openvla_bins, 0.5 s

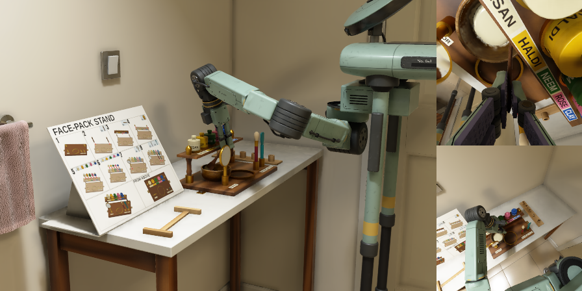R 26 -2 1834, 28 87 41, -46 -26 85, 4. Base. Camera 1324, 0 -98 -22

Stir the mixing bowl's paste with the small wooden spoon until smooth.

145 123 123 118 123 87 0 128 128 128
